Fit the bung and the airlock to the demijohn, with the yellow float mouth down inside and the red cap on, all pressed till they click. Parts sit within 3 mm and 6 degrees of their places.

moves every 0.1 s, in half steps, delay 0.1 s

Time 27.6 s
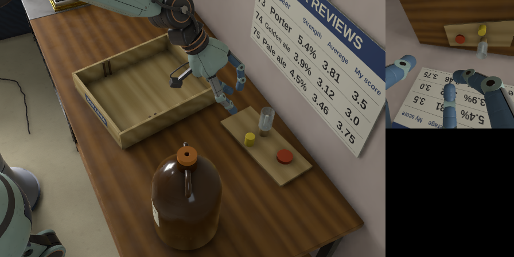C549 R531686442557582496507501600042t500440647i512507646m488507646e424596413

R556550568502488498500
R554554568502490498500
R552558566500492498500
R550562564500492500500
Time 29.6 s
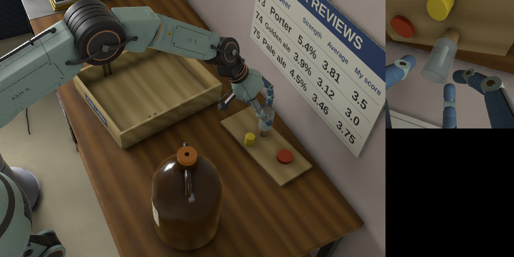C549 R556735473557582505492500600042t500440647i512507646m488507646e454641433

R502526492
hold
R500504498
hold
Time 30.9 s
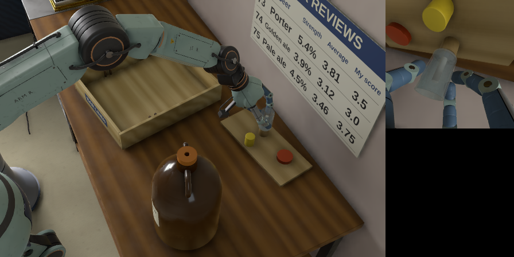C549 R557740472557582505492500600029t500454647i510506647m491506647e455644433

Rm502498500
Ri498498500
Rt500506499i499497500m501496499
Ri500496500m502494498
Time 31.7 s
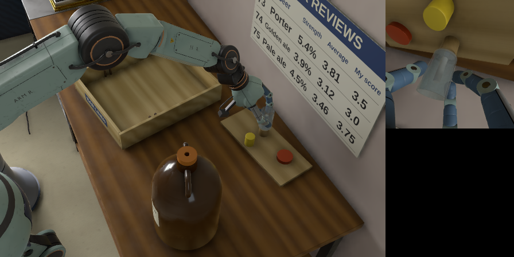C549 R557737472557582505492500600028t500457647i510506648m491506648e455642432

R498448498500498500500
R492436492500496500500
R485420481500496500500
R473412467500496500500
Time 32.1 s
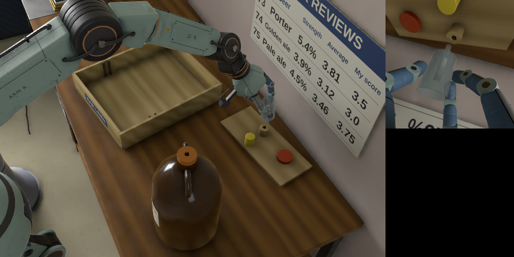C549 R555724471557582506490500600028t500456647i510506648m492506647e451631429

R464412455498494500500
R458414444
R454416440500496502500
R450420438500496502500
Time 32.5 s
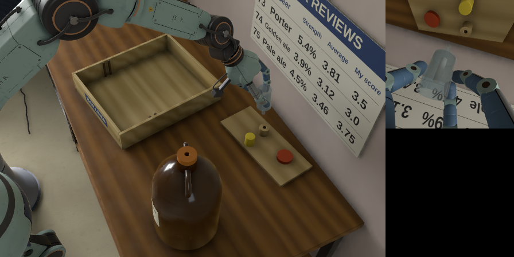C549 R547705460557582507487500599028t500456647i510506648m492506647e440612421

R448426436
R446430434500498500500
R444432430
R442436430
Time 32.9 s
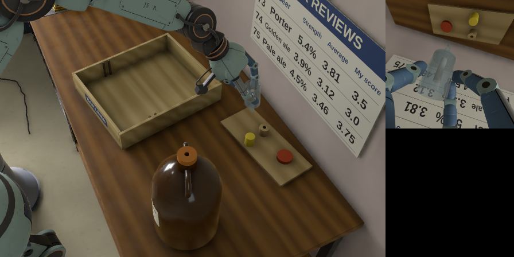C549 R537691448557581509485500599028t500456647i510506648m492506647e430600413

R443436428
R443440428
R441442426
R439448426
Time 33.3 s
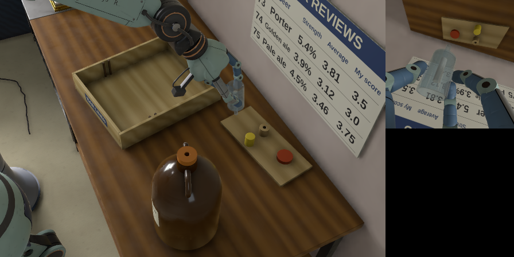C549 R523676431557581509485500599028t500456647i510506648m492506647e410586402

R437452422500502502500
R437458420500504502500
R435466420498506502500
R437478424498506502500
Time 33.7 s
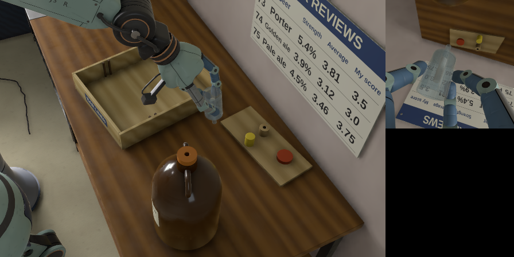C549 R509666413557582508486499599028t500456647i510505648m492506647e391581396

R443490428500508502500
R456502442500508500500
R471510461
R487510482498502502500
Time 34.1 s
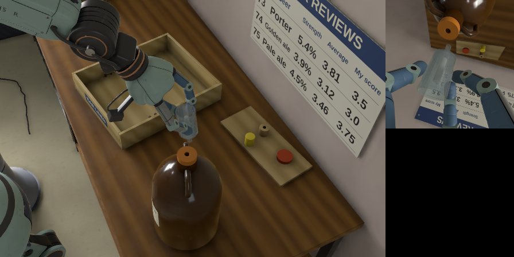C549 R499664400558581506491499600028t500456647i510505648m492506647e382580395

hold
hold
R500500500500502500500
hold
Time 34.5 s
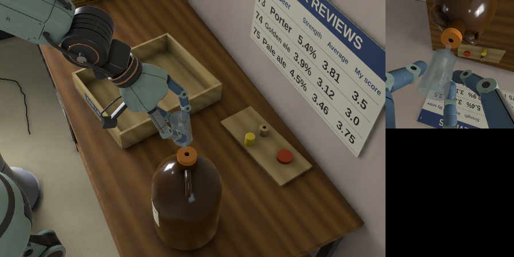C549 R497665398557582505492500600028t500456647i510505648m492506647e381580395

hold
R512510498502500510500
R522518499503500518500
R520520499503500516500
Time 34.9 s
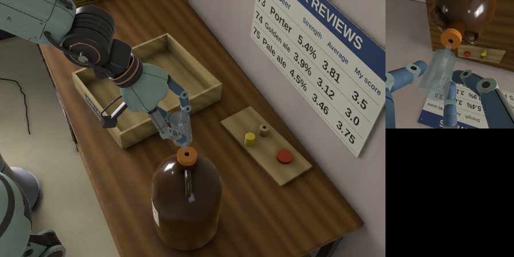C549 R498666398553585505492499600028t500456647i510505648m492506647e386580396

R510520500502500508500
R502520500
R500524500
R500526500
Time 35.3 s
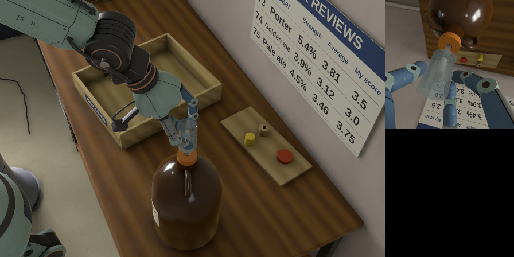C549 R500671398548587506493497600028t500456647i510505648m492506647e391581396

R500524500
R500514500
hold
hold
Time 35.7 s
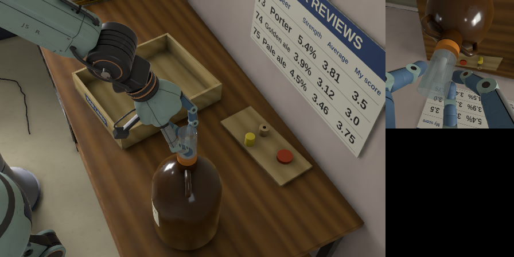C549 R500675398549587506493497600028t500456647i510506648m492506647e392581396

Rt500492500i502501500m498501500
hold
hold
Rt500493500i502501500m498501500
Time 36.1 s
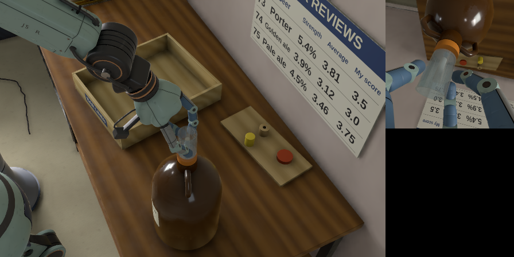C549 R500675398549587506493497600032t500451647i511506648m491506647e392581396

Rt500493500i501500500m498501500
Rt500495500
hold
hold
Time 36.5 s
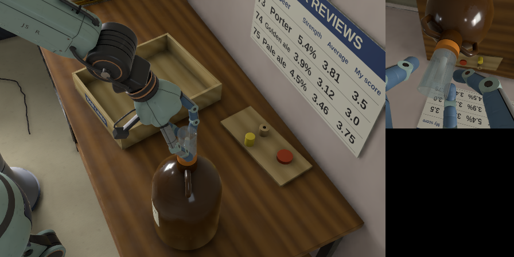C549 R500675398549587506493497600041t500443647i512507648m488507647e392581396

Rm499500500
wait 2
R500482502
R500462508498498502500
R497452520i501501500
R495456530498500500500
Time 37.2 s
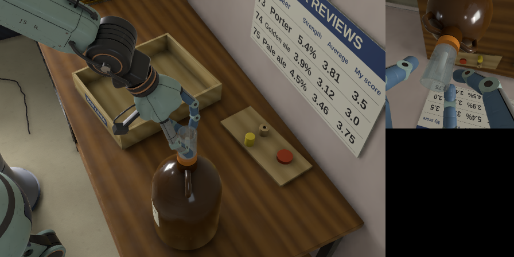C549 R500670399548588505492498600041t500443647i512506648m488507647e389581396

R495480538t500501500i502502500
R495508538498500500500
R499526524498500500500
R504532508i500500499
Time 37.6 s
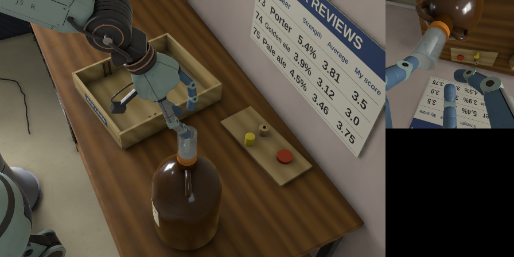C549 R499667406548588504492500600042t500444647i514508648m488507647e388581396

R506528500m499500499
R504522500
R504520500
R504526500t500499500
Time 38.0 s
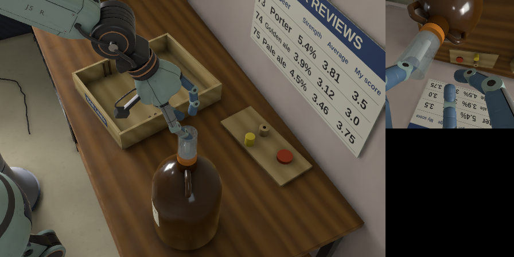C549 R500672407549587503492501600042t500444646i514508647m487507646e391581396

R506530500t500498500
R504532502t500500501
Rt500503501
R504526502t500502501
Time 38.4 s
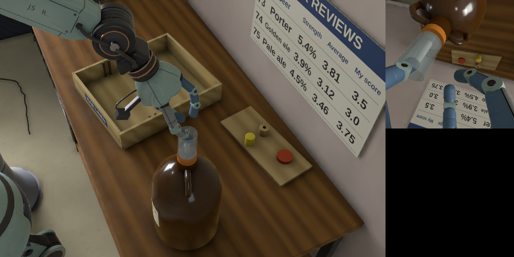C549 R500673407550587501492504600042t500445645i514508647m487507646e392581396

R502516502
R498502504
R498490504t500500501
R498478502
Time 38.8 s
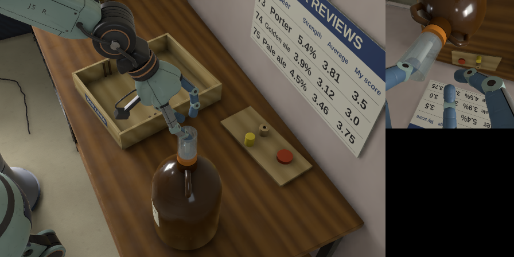C549 R500673406549587501492503600041t500446645i514508647m487507646e391581396

R494460500
R490450500
R492468500
R498490500
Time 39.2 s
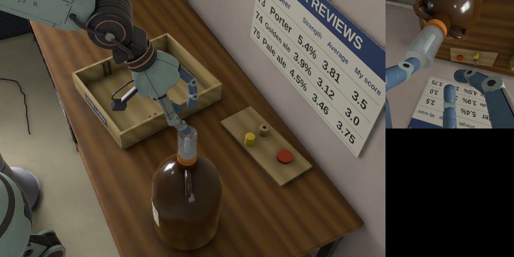C549 R499665407548587504492500600041t500446646i514508647m487507646e387580396

hold
hold
R510488512
R523480529
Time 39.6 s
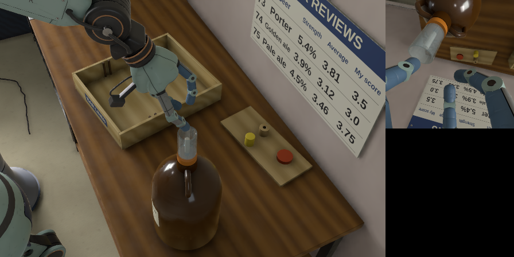C549 R498664407548587504492500600041t500446646i514508647m487507646e386580395

R542498550500500498500
R556524566500500496500
R559546572
R559560572500502496500
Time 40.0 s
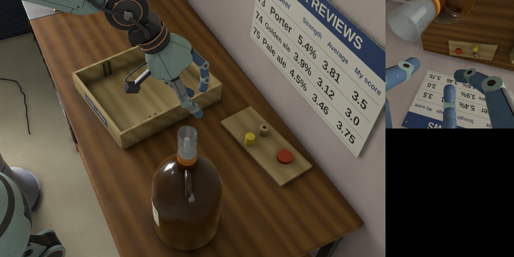C549 R507664416549587504492500600041t500446646i514508647m487507646e395582397

R556570568500504496500
R552574566500506496500
R550576562502506496500
R548580560502506496500
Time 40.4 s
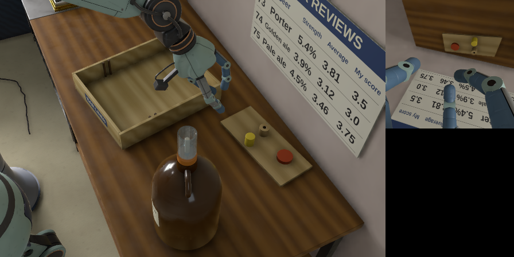C549 R520680433551586502496501600041t500446646i514508647m487507646e416590407

R548584558500508496500
R546586556500508496500
R544588554500508494500
R542588552500510494500
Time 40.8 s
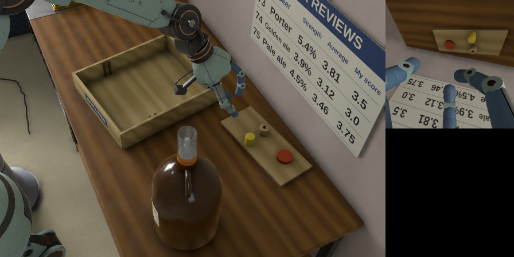C549 R529696445553585499501500600041t500446646i514508647m487507646e428599414

R540592549500510496500
R538594547500510496500
R536596543500510496500
R533598539500510496500
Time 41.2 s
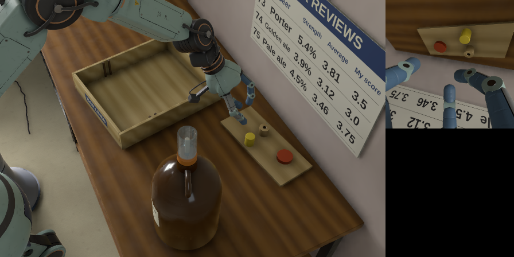C549 R539719457555583494509501600041t500446646i514508647m487507646e444619427

R527596531500510496500
R519590523500510496500
R512572512500508496500
R504548504
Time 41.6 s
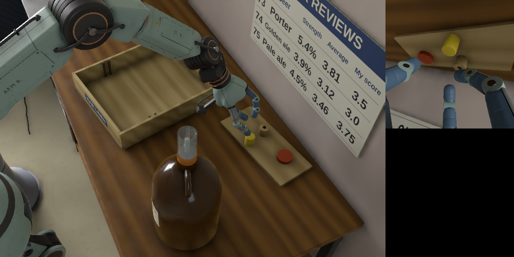C549 R544737463556582490516501599041t500446646i514508647m487507646e450633433

R500524500
R500508498
hold
hold
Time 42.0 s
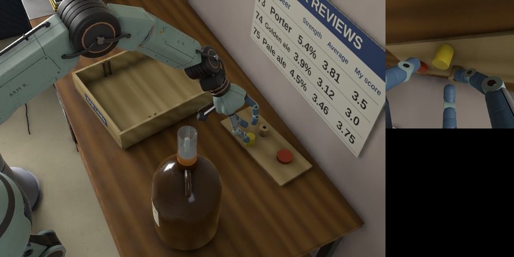C549 R545743463557582490518500598041t500446646i514508647m487507646e451638434

R506516496500502500500
R510530492
R508532490
R502522490
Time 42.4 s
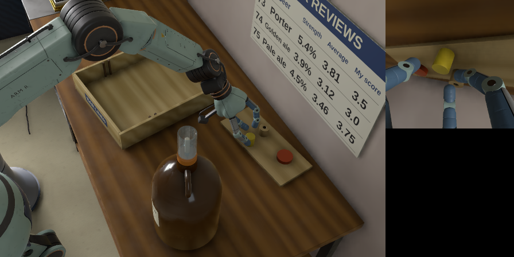C549 R546747462556582489518500598041t500446646i514508647m487507646e453641434

R500514494
hold
hold
hold
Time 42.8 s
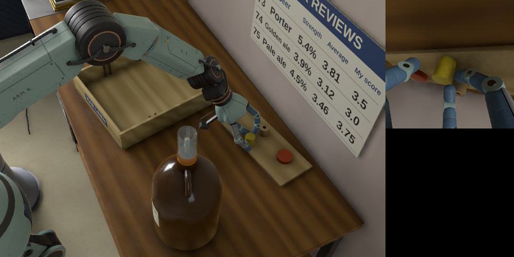C549 R546750461557582489518500598041t500446646i514508647m487507646e454643434

Rt500506500i498499500m503499500
Rt500506501
hold
Rt500505501i498499500m502499500
Rt500506500i498499500m502498500
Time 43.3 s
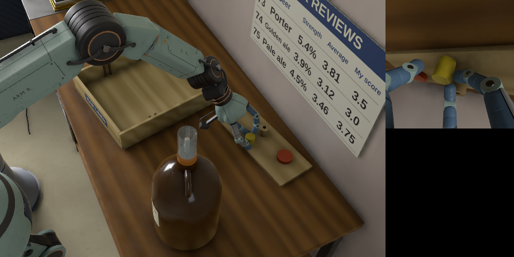C549 R546750461557582489518500598033t500453647i512507647m489506646e454642434

Rt500506500i498499500m502498500
Rt500506500i498499500m502498500
Rt500505500i497498500m503499500
Rt500505500m502499500
